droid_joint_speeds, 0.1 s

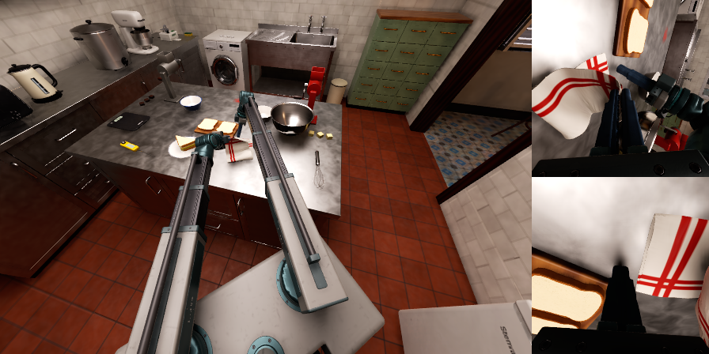R joints 15 212 213 17 -88 -85, 872 -325 23, 10 27 -96, -94 35 0, 0. L joints -26 108 109 19 -36 -102, 758 -227 118, 64 -53 -56, 55 -20 81, 3. Torso joints 663. Camera 29 -39 708, 54 -31 -78, -49 -87 0

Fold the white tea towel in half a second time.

[-0.03, -0.036, -0.036, -0.08, -0.02, 0.03, 1.00, -0.02, -0.061, -0.062, 0.17, 0.45, -0.27, 0.93, 0.000]
